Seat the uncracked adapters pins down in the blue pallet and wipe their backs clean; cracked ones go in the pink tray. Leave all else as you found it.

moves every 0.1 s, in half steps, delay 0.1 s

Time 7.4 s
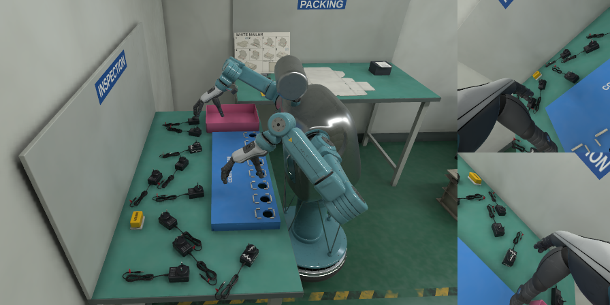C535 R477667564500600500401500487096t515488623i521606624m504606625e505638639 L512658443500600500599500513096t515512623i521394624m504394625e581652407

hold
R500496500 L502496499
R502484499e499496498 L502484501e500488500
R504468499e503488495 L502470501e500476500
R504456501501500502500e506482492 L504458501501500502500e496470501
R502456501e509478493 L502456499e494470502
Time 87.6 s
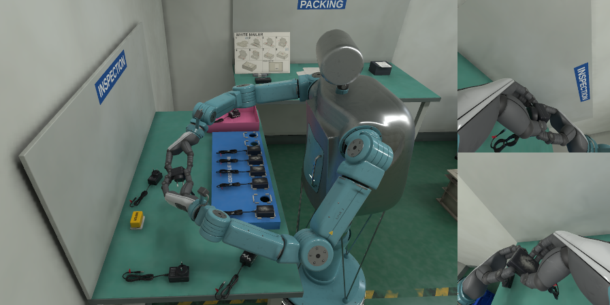C535 R462654444518549415405530498033t515522624i522570625m504571625e516635547 L461651435491481598595470503033t515477624i520429625m504429625e558678388

hold
R500500500500500500500
L500500500500500500500t503475493i500516496m500508498
R500498500 L500498500t501488497i500507498m500504499
Lt500501500i500499500m500499500
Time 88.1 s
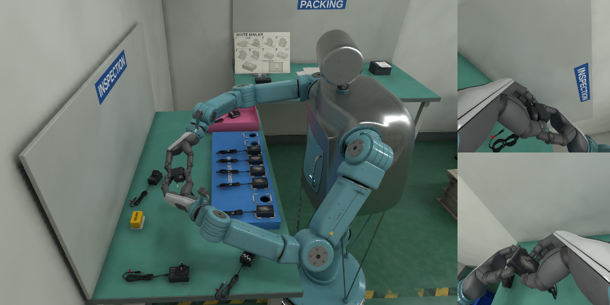C535 R462654444518549415405530498033t515522624i522570625m504571625e515635547 L461651435491481598595470503033t515477624i521429625m504429625e558678388

R500496500 L500496500t500501500
R500496500 L500494500t500501500i500498500m500498500
R500496500 Lt500501500i500498500m500497500
R500496500 L500496500t500503500i500496500m500495500
R503494512501494504500 L502504485t501511500i500491500m500489500
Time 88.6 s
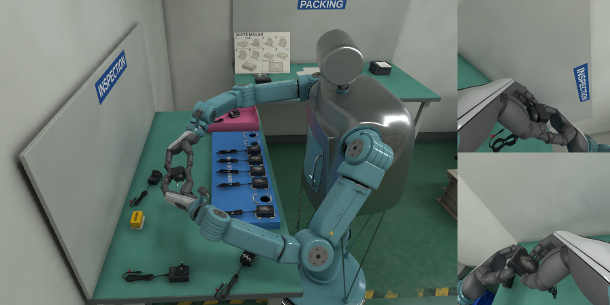C535 R462653444518549415405530498033t515522624i522570625m504571625e515635547 L461650435491481598595469503039t514480624i521426625m504426625e558677387

R506492529505486509500 L503514466t501514500i500486500m501481500
R513496532509474516500 L504520447492502500500t501516500i500484500m500483500
R525502522513462525500 L505522434480502501500i500490500m500490500
R534506511514454529500 L503520437468504503500t500506500m500498500
R536508511517452531500t504528491 L501518452459506503500
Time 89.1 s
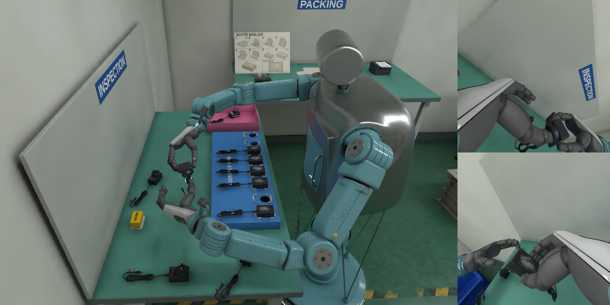C535 R466653450528559424404517478033t515522624i522570625m504571625e516635552 L462655423492490599595470505074t515497624i521409625m504407625e559675383

R536508511517452531500 L501516465455508504500
R536508511517454531500 L500518469454506504500
R538508510517454531500 L500516469454506504500
R538506508515452531500 L502516468453506503500
R538506508515452531500 L502518468453506503500
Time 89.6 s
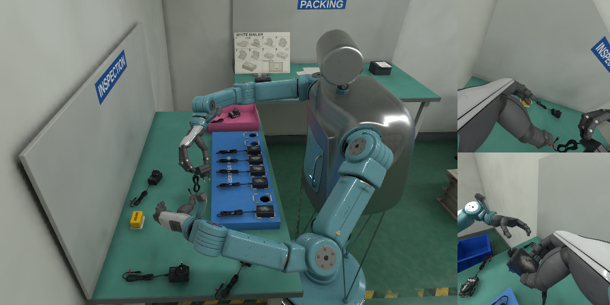C535 R477656453536578449420497440033t516523624i522570625m504571625e516635553 L463661413498531595597477510075t515498624i521409625m504408625e557665375

R539508508517452531500e497488497 L500518469454506504500
R540508510517452531500e497486497 L500518471455506504500
R540508510517454531500e499488496 L500518471455506502500
R542508509516454529500e498490494 L501518473453506503500
R542510509516452529500e498490494 L501518473454508504500
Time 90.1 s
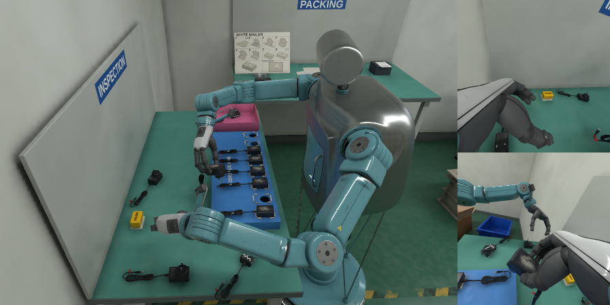C535 R488659457526594478459490409033t516523624i522570625m504571625e516633552 L463667404501571571598485513075t515498624i521409625m504408625e554656370

R542510509517452531500 L501520473454508504500
R542510509515454531500 L501520473454506504500
R557520509514458527500 L501520473455506504500
R575532510513462523500 L501522475455506504500
R589546509511474516500 L501524475453506503500
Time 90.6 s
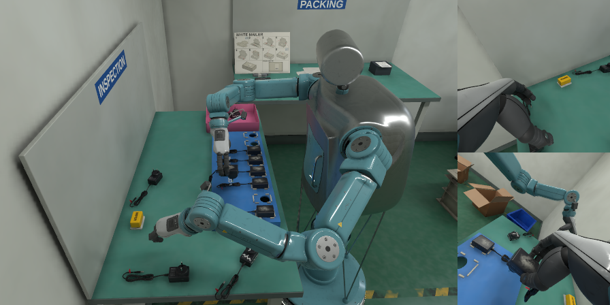C535 R502665461505600498500498400033t516523624i522570625m504571625e515632553 L463674395502594535599494511075t515498624i521409625m504408625e554652368

R595556507e506520523 L501528475453506503500
R593564506 L502542477459506503500
R588568505 L503560481466506503500
R573564503 L503562487476504503500
R552554502 L500550494
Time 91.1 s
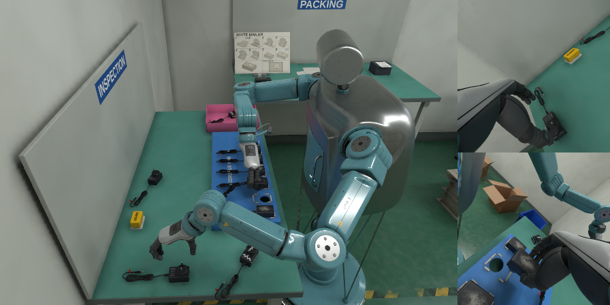C535 R525681462502600500505500400033t516523624i522570625m504571625e518640557 L464687388500600501600500507075t515498624i521409625m504408625e556653367

R530534502 L499532498498500501500
L500514500
R502502499
L500500500500500500500
L500500500
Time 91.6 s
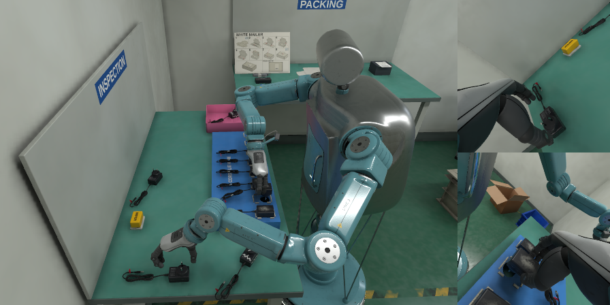C535 R529686462502600500505500400033t516523624i522570625m504571625e518643558 L464691388500600500600500507075t515498624i521409625m504408625e556655368

R498504501498498501500 L500512500
R496512501 L500532500
R497518503498498501500t501528491 L500546500
R499518502 L500550500
R500518500 L500544500
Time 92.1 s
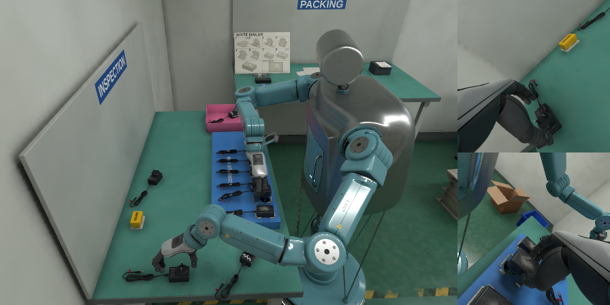C535 R528689463502600499506499400033t515523624i522570625m504571625e519645559 L463699388500600500600500507075t515498624i521409625m504408625e557658369

R500516500 L500538500
R500510500 L500524500
R500504500
hold
Li501500500
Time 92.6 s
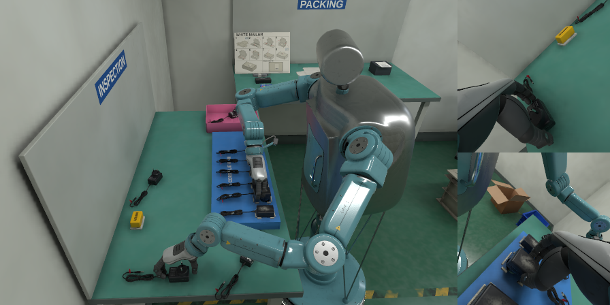C535 R528691463502600499506499400033t515523624i522570625m504571625e520646559 L464704388500600500600500507075t515498624i521409625m504408625e558660370

Lt500498500i501501500m500501500
R502502499 Lt500493500i500507500m500507500
R502504499 Lt500488500i500512500m500512500
R502506499 Lt500488500i500513500m500512500
R502508499 Lt500494500i500506500m500507500
R500510500 Lt500492500i499504500m500501500
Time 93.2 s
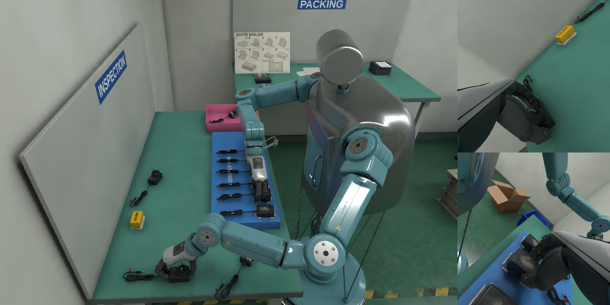C535 R529692462502600499506499400033t515523624i522570625m504571625e520647559 L464705388500600500600500507057t515490624i521418625m504418625e558660370

R500512500 Lt501480498i499510499m500503499
R500510500 Lt502470495i499517498m500507499
R500508500 Lt502472495
R500508500 Lt502470494i500521497m500512498
R500508500 Lt502471494
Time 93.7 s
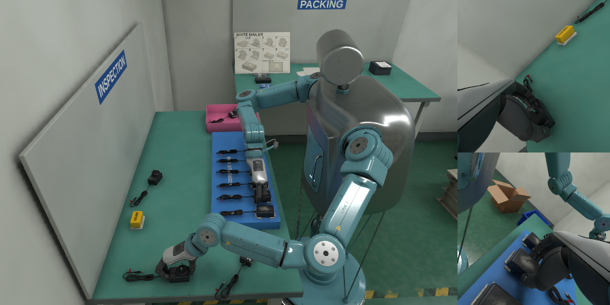C535 R529695462502600499506499400033t515523624i522570625m504571625e521649559 L464704388500600500600500507054t515487625i521418625m504418625e558660370

R500508500
R500500500
Rt503528491i498482494
R500500500
hold
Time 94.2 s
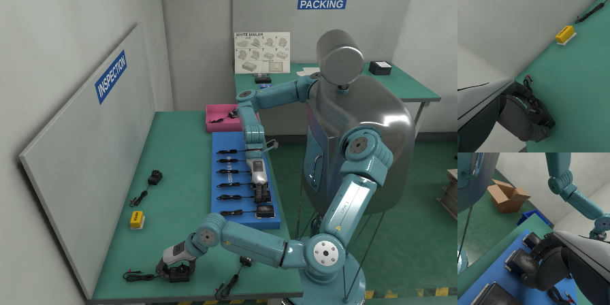C535 R529695462502600499506499400033t515523624i521570625m504571625e520649559 L464704388500600500600500507054t515488625i522419626m504419625e558660370

hold
hold
hold
hold
hold
